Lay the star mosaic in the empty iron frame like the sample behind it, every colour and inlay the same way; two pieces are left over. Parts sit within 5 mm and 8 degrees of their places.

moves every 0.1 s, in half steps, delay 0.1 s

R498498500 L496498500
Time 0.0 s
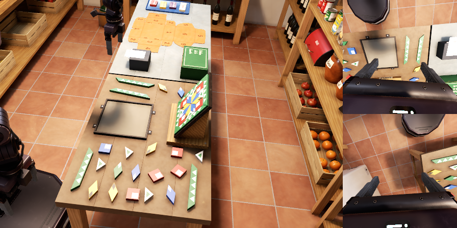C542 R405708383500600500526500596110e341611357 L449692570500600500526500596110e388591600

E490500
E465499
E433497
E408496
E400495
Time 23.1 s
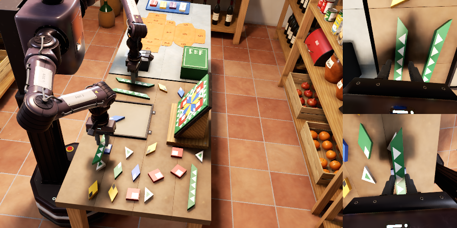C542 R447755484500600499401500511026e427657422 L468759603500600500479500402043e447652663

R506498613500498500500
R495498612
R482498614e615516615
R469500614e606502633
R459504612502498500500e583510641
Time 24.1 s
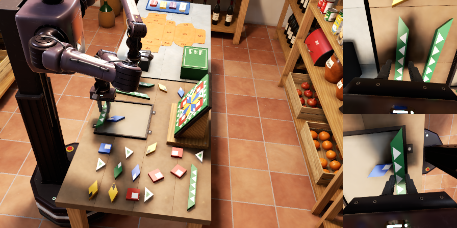C542 R438758534500600500400500510026e472661475 L468759603500600500479500402043e447652663

hold
R498498498
R498502498
R499508496500498498500
R501512494
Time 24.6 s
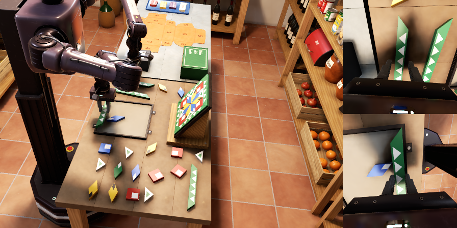C542 R438758534500600500400500510026e472662475 L468759603500600500479500402043e447652663

R499514496
R498514498
R498512498
R498510498
R496508499
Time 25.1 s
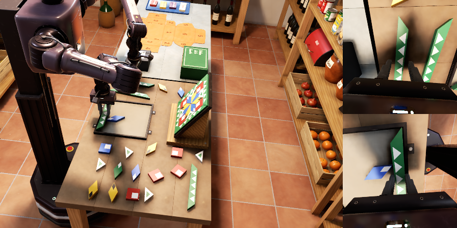C542 R439762533501600500400501509026e471664475 L468759603500600500479500402043e447652663

R494504499500500500510
R496502499500500500506
R496502499
hold
hold
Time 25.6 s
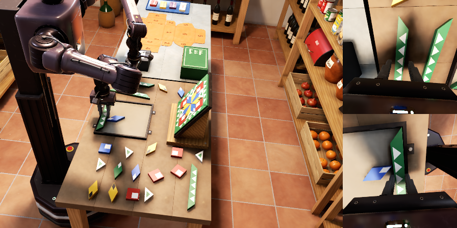C542 R438763533500600500400500509034e471665475 L468759603500600500479500402043e447652663

hold
R500492498
R500480498
R500470490500500500518
R504464473500502500500
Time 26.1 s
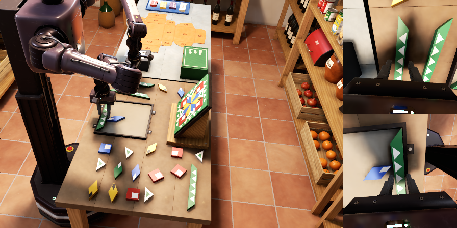C542 R438761533500600500400500509032e471663474 L468759603500600500479500402043e447652663

R511470442500504500500
R521486402500506500500
R525498377500508500500e423468348
R526500370500510500500e396468350
R527498372500510500500e373472362
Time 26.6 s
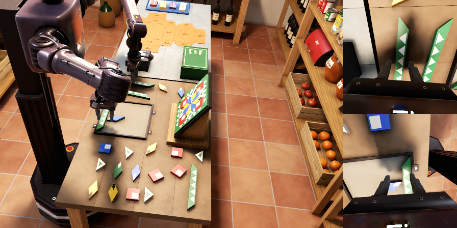C542 R443756510500600500401500514050e455654442 L468759603500600500479500402043e447652663

R527498374500510500500e356482381
R527498376500510500500e341500405
R527500374500510500500e339518430
R526500370498508500500e358518458
R526500370498508500500
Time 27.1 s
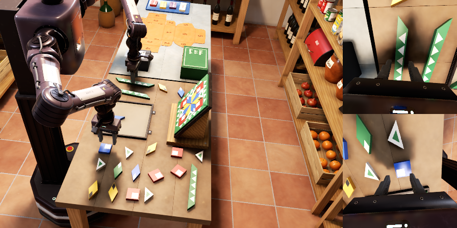C542 R451756476500600501403500523050e413655418 L468759603500600500479500402043e447652663

R529498374498510498500
R529498376498510498500
R527500374498508500500
R527502374500508500500
R524506393500508498500
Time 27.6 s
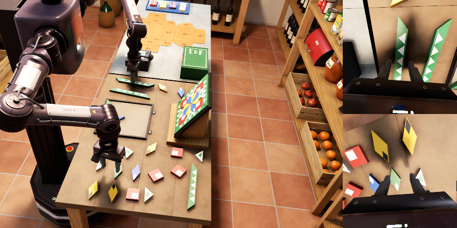C542 R459756440500600500405500531050e397655417 L468759603500600500479500402043e447652663

R515514429498506498500
R509512464
R502506489
R498500500
hold
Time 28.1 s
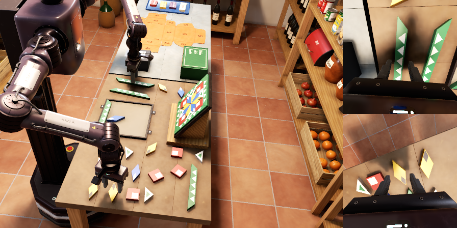C542 R463759426500600500406500535050e397655417 L468759603500600500479500402043e447652663

hold
hold
hold
R499496504
R499496506
hold
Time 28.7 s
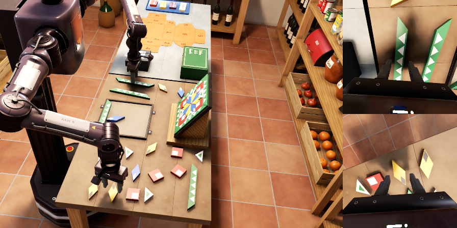C542 R463759427500600499406500535050e397655417 L468759603500600500479500402043e447652663

hold
hold
R498514500
R500528502500502502500
R500528502
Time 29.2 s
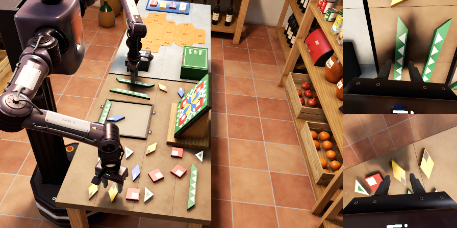C542 R463762427500600500406500535050e400655417 L468759603500600500479500402043e447652663

R498520502500500500477
R498508502
hold
hold
hold
